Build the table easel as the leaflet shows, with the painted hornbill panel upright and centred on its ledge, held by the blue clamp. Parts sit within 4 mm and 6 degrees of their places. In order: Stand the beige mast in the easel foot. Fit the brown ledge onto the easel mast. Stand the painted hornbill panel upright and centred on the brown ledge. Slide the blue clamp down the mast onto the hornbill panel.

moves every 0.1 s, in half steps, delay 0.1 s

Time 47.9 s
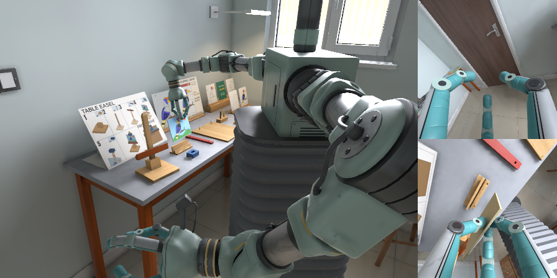C523 R472614580522596483582472450000t500490646i506505645m495504646e529548589 L467601345403513520521501598051t500534647i529484646m471483647e552534307

R475444372492504491500
R464452369503514500500
R454458370512520511500
R445462372519522518500
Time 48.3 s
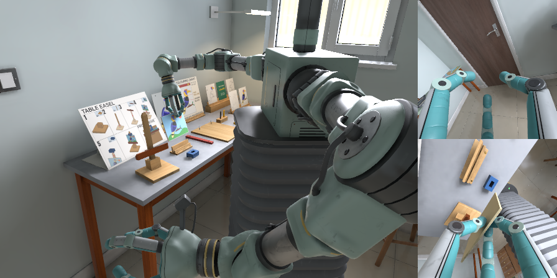C523 R467605559525595479580468449000t500490646i506505645m495504646e523546586 L467601345403513520521501598051t500534647i529484646m471483647e552534307

R437468382519520521500
R434472393519518521500
R436482413514514519500
R442490431510510515500
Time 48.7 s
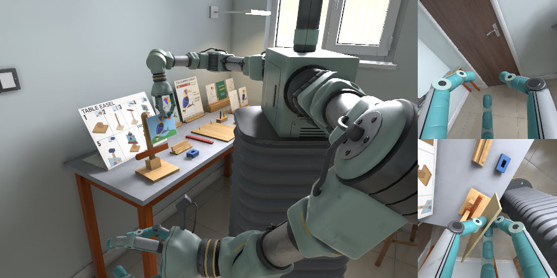C523 R457600540512599488576483437000t500490646i506505645m495504646e514546580 L467601345403513520521501598051t500534647i529484646m471483647e552534307

R457502452506508510500
R476510473
R492514488
hold
